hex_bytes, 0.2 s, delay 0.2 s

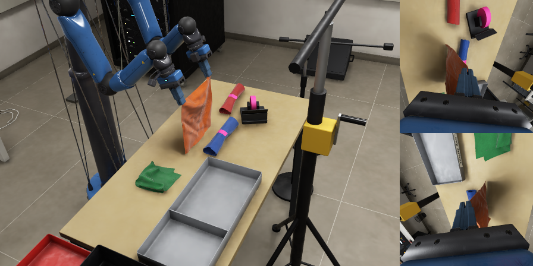R -126 878 1374, 34 92 -18, -82 38 43, 2. L -17 878 1586, 34 93 -18, 82 -38 -43, 2. Base. Camera 1165, -4 60 80, 100 6 0

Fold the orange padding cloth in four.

8027EB7D2825801802FFC7FF8117DF800800800FFF800800800
